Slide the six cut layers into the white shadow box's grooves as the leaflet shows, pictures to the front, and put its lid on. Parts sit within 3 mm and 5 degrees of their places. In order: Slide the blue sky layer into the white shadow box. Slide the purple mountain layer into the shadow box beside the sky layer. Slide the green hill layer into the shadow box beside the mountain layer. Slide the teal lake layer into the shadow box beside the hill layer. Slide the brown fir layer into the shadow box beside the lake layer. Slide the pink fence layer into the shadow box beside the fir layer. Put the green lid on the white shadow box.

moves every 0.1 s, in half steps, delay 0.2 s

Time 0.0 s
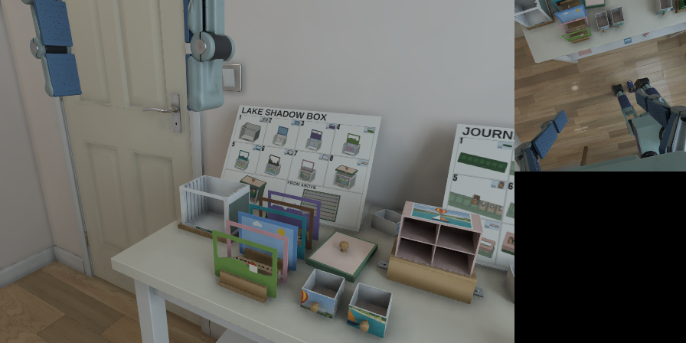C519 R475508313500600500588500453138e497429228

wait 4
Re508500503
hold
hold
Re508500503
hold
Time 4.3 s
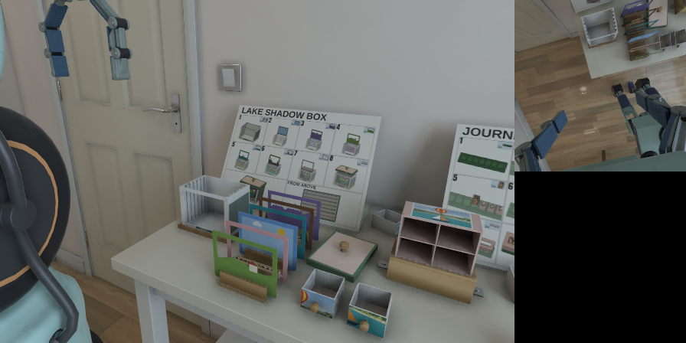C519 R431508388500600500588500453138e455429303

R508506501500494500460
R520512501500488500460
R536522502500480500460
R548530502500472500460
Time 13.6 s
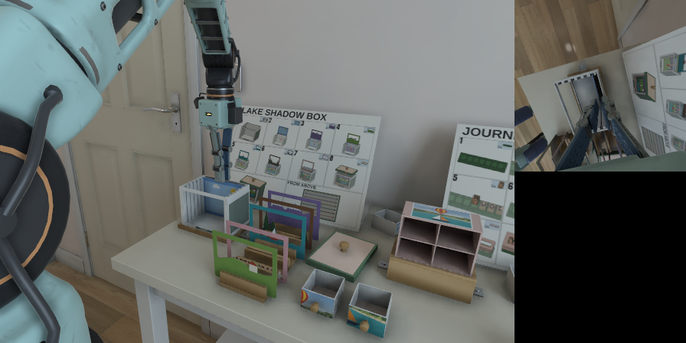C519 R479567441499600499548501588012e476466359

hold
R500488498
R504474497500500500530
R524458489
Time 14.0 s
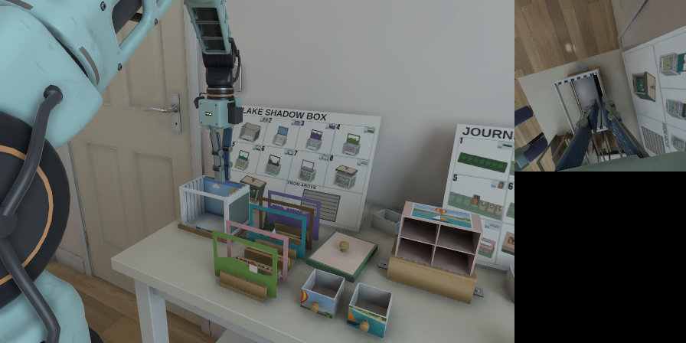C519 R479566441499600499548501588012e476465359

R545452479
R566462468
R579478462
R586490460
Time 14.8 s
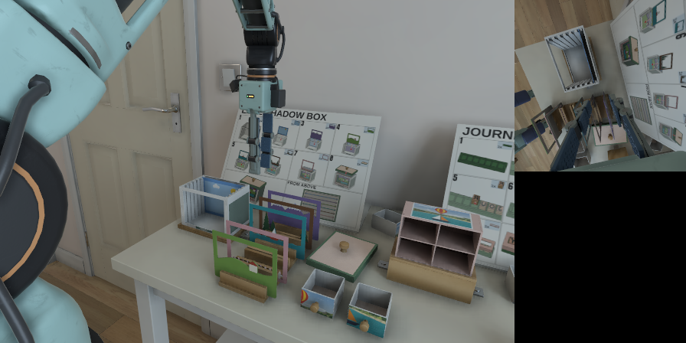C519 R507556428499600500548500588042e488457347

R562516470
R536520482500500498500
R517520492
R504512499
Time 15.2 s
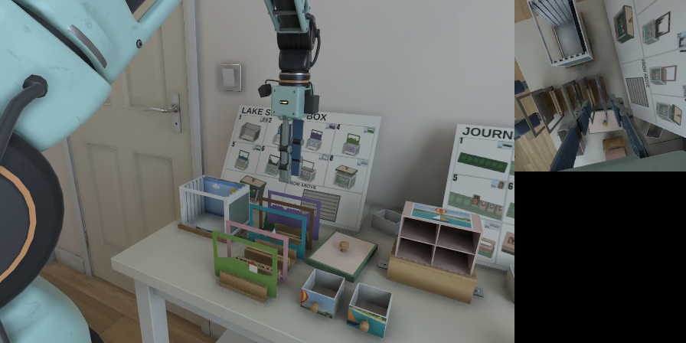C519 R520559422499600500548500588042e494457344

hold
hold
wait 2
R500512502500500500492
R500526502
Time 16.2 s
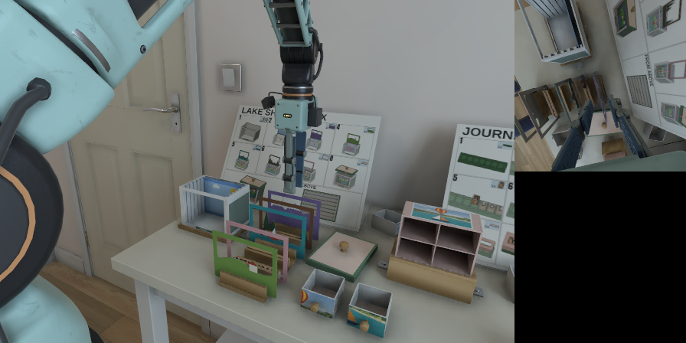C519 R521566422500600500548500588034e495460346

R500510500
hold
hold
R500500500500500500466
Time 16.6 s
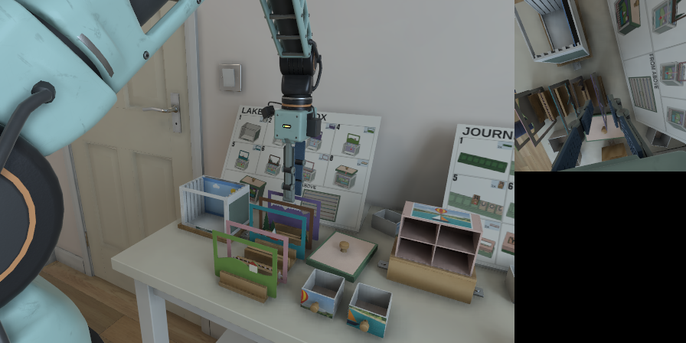C519 R521570422500600500548500588034e495461347

hold
hold
hold
hold
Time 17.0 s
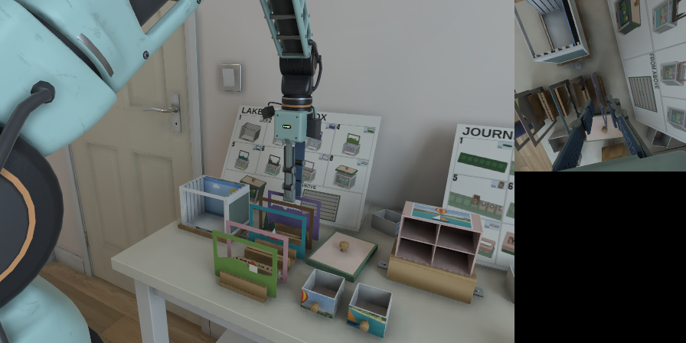C519 R521570422500600500548500588019e495461347

hold
hold
hold
hold
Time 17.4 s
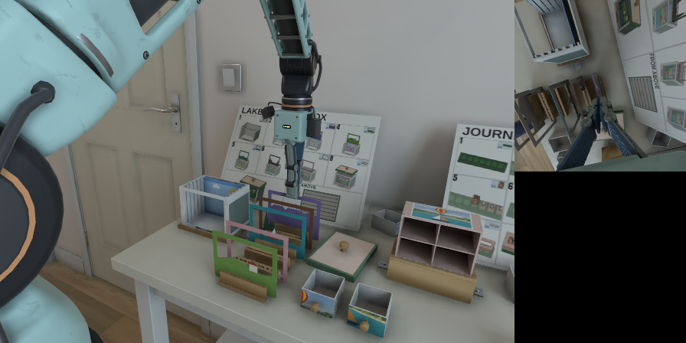C519 R521570422500600500548500588001e495461347

hold
R500484500
R500466500
R500438500
R498416502
R485402504
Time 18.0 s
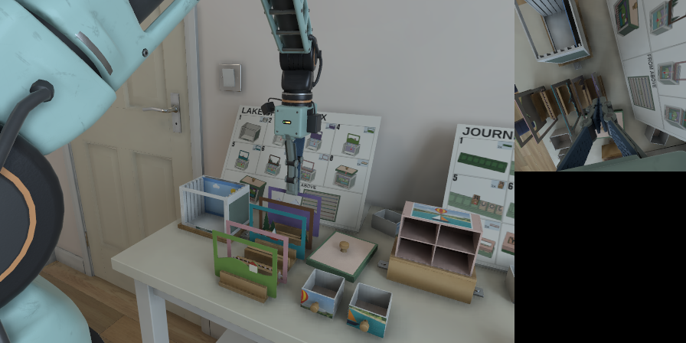C519 R521565422500600500548500588001e494458345

R470404510
R449416520
R430434528
R411460533
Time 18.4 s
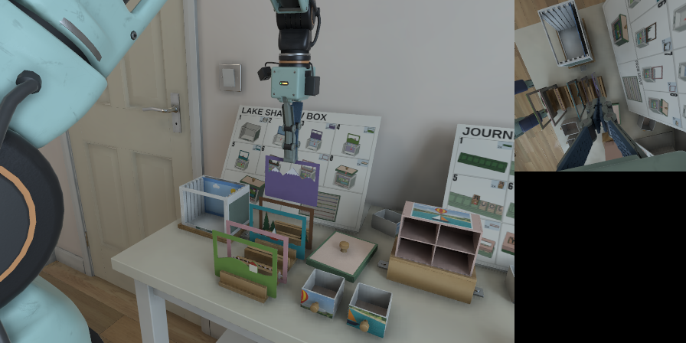C519 R516544423500600500548499588001e489453342

R403482536
R400494540500500502500
R401500538
R411508533
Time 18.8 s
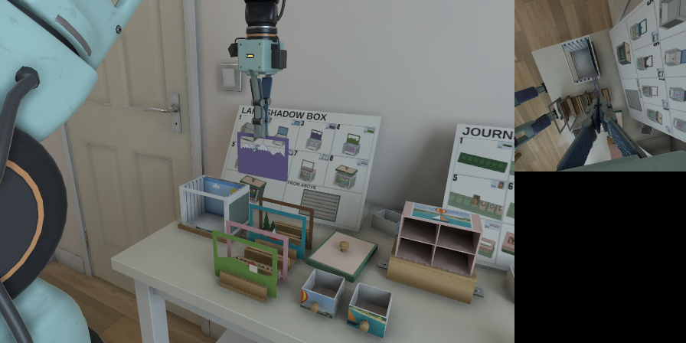C519 R497536431500600500548500588001e480453346

R422512530
R451518518
R481524508
R498516502
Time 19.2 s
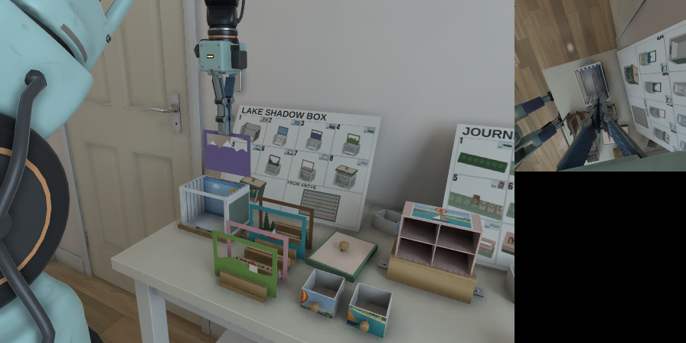C519 R478538438500600499548501588001e474455351

hold
hold
hold
hold
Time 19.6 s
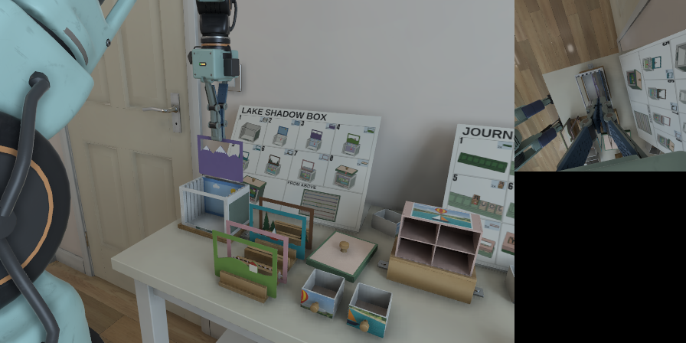C519 R477541438499600500548500588001e474456351

R498508500498500500500
R496516501
R496520501498500500500
R498520500
R500522500
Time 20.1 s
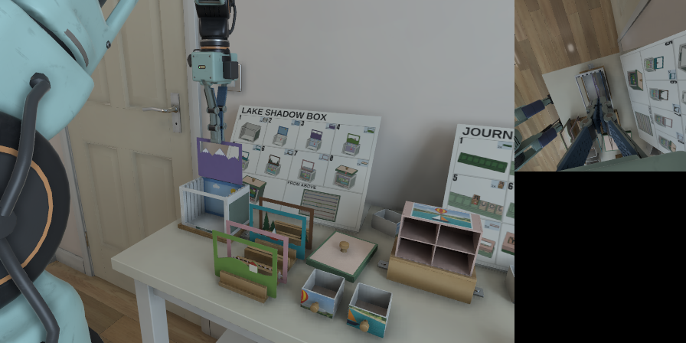C519 R476543438499600499548502588001e474457352

R500526500
R500536500
R500550500
R500560500
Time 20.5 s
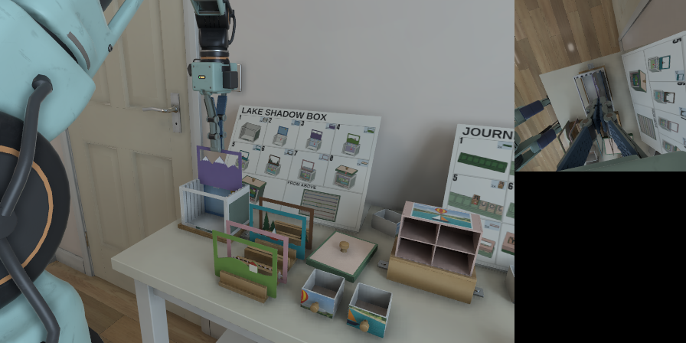C519 R476549438499600498548502588001e475458354

R502562500
R502552500
R500544500
R500532500
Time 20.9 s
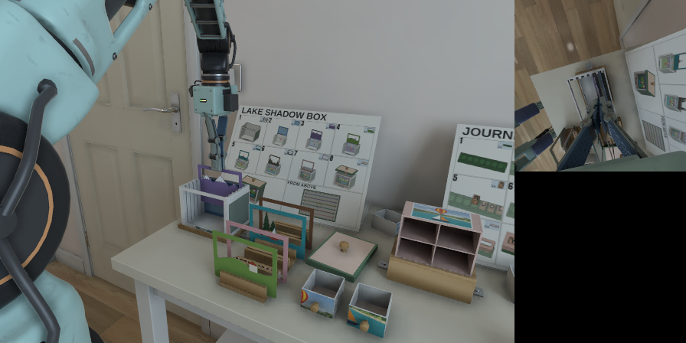C519 R477562438499600498548502588001e476462356

R500518500
R498508500
R498502500500500500510
R500500500500500502506
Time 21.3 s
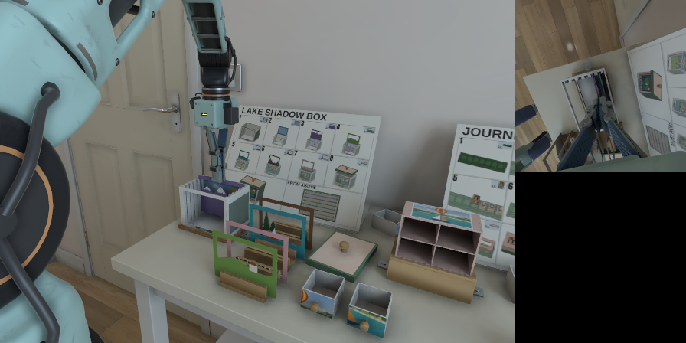C519 R476567438499600498548502588001e476463358

hold
hold
hold
hold
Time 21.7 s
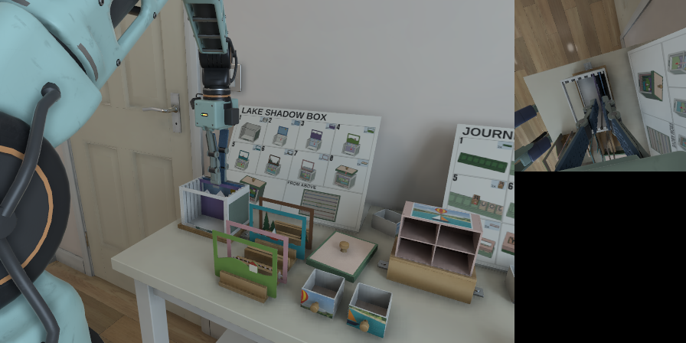C519 R476567438499600498548502588012e476464358

R500488500
R500472496500500498530
R507456477
R512448453
R519454430
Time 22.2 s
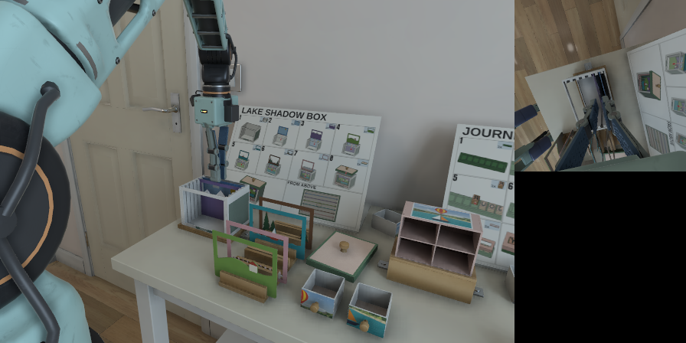C519 R477563437499600499548502588015e476460355

R523470414
R526484406
R526490406
R526494406
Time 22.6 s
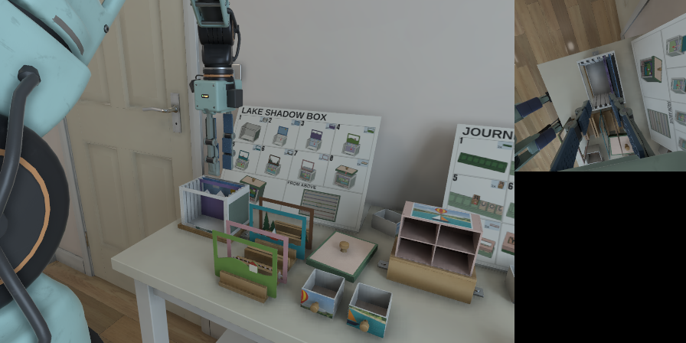C519 R481555421500600499548501588042e477446340

R524498404500500500500
R524500404
R526502405
R526504406
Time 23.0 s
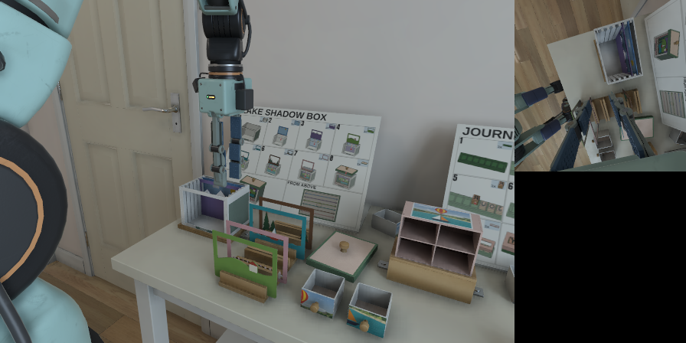C519 R487554400500600500548500588042e475437324

R526508408
R520516420
R516526436
R511526463
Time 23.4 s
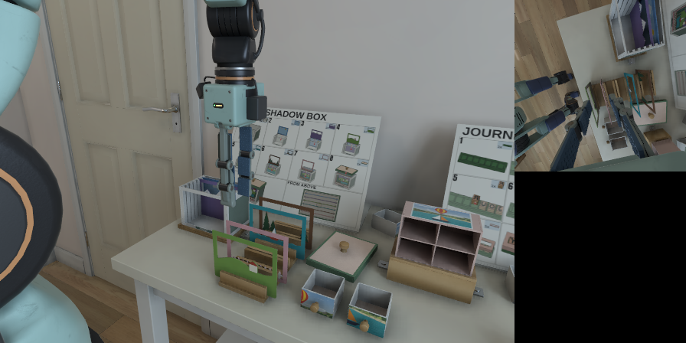C519 R493555380500600500548500588042e472432312

R504522484500500500500
hold
hold
hold
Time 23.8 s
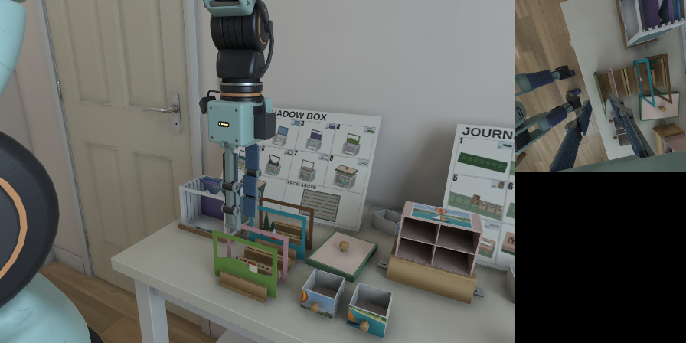C519 R494561373500600500548500588042e472432311

R500500500
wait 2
R502514502500500500492
R503526504
R503532504
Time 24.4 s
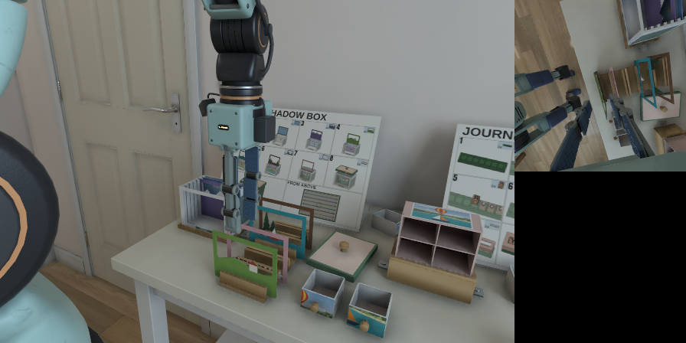C519 R494561373500600500548500588042e473432312

R502532502
R500530502
R500522502
R498512500
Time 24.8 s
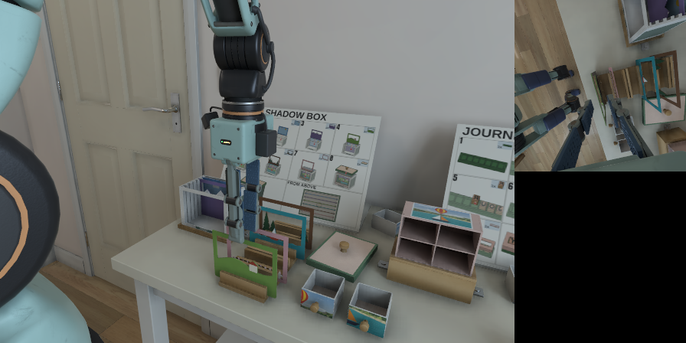C519 R495568374500600500548500588034e476434316

hold
hold
R502498500500500500466
hold
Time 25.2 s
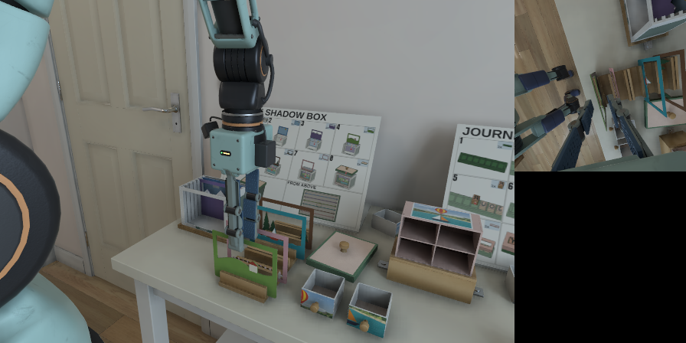C519 R495570374500600500548500588034e477435317

R500500500
hold
hold
hold
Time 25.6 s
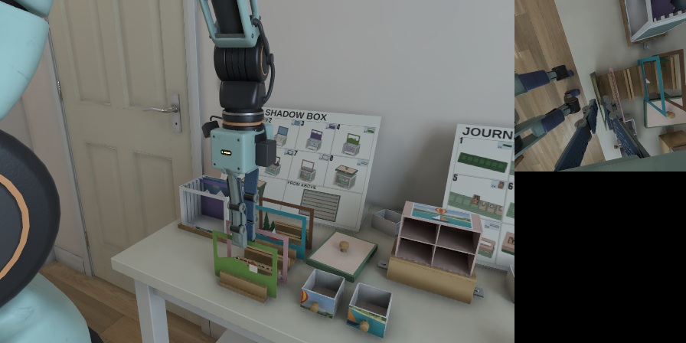C519 R495570374500600500548500588002e477435317

hold
hold
R500486500
R500468500
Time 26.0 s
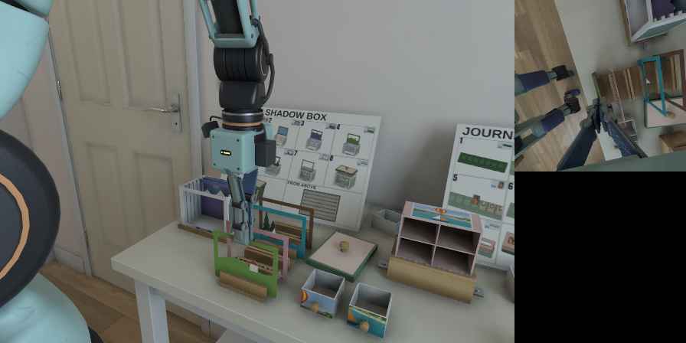C519 R495570374500600500548500588001e477435317

R500444500
R500424504
R497410512
R493408521
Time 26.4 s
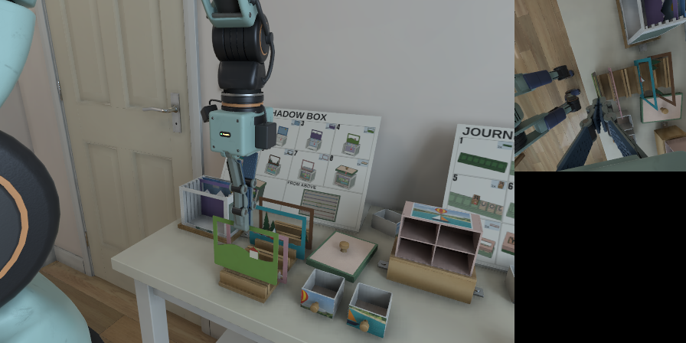C519 R495558374500600501548499588001e472432310

R487416543
R480430564
R476452582
R472474591
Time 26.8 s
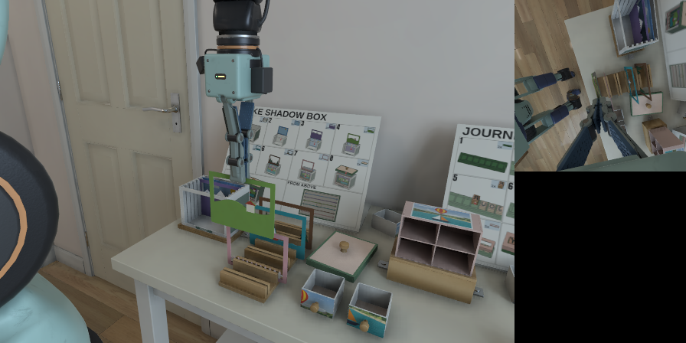C519 R492540383500600500548500588001e468430308

R470490597
R467496599
R469500599
R469502599
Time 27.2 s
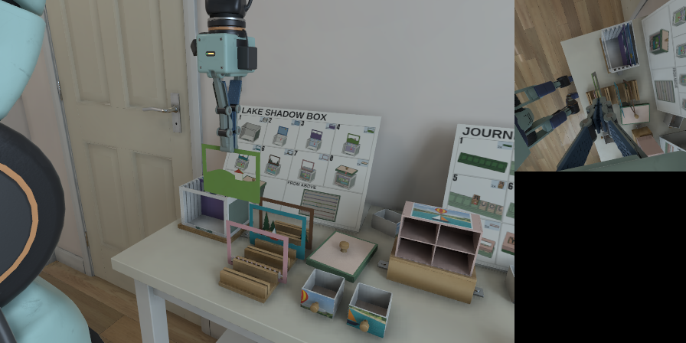C519 R485536403500600499548501588001e473436322

R469504599500500502500
R470504595
R473506585
R477510572
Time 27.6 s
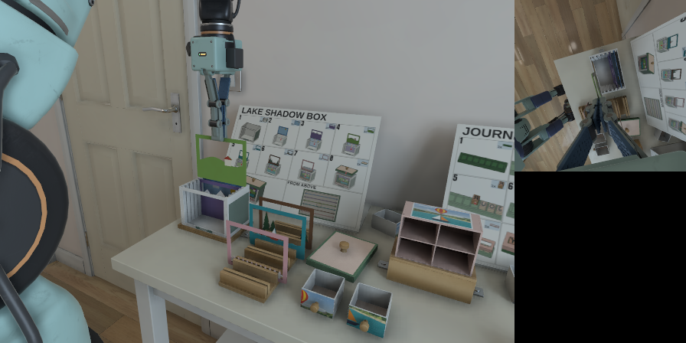C519 R478536425499600498548503588001e476447340

R486516545
R496520518
R500512504
R500504500
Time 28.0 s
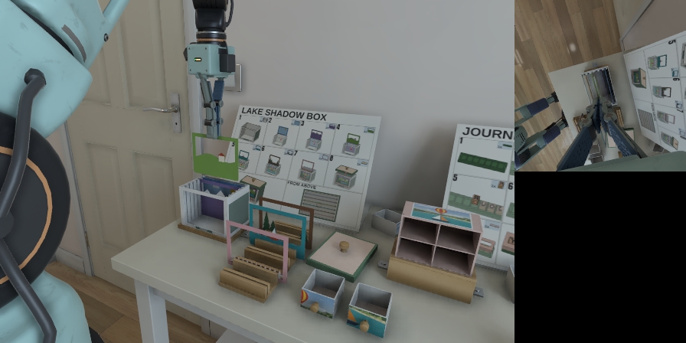C519 R475540435499600498548502588001e475454349

hold
hold
hold
R500510498
R500518498502500498500
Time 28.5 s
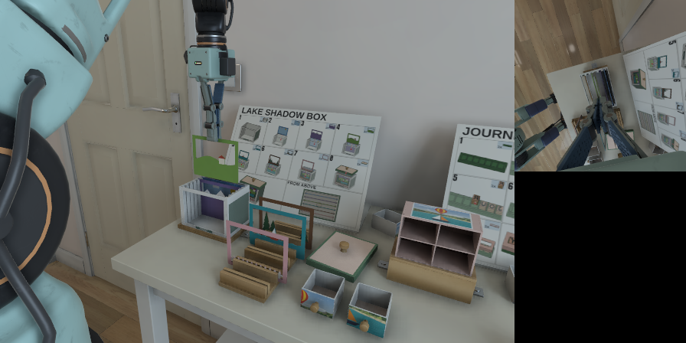C519 R475540435499600499548502588001e475454349

R500522498
R500518500
R500520500
R500524500
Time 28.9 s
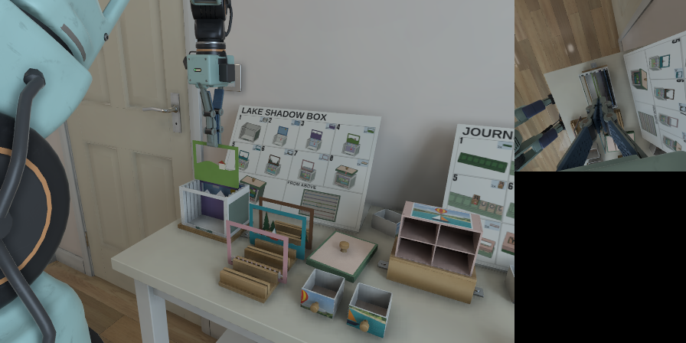C519 R475544435499600500548500588001e475454349

R500536500
R500550500
R500560500
R500560500
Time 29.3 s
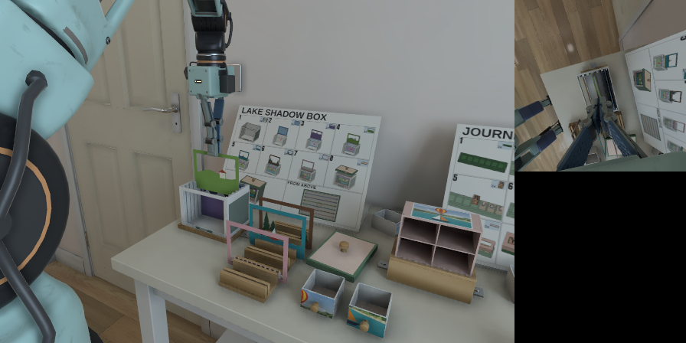C519 R475552435499600500548501588001e476456351

R500556500
R500548500
R500534500
R500518500
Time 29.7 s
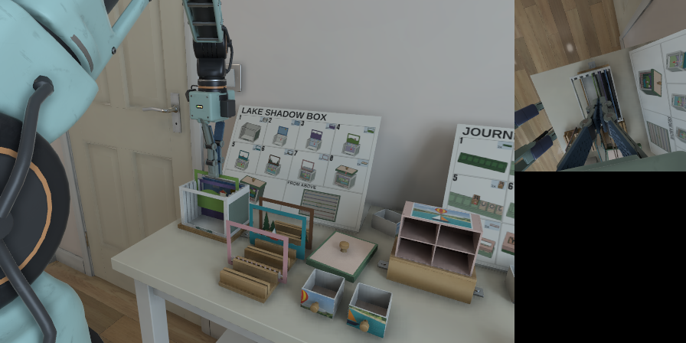C519 R475565435499600500548500588001e477459354

R500508500
R500502500500500500510
R500500500500500500506
hold
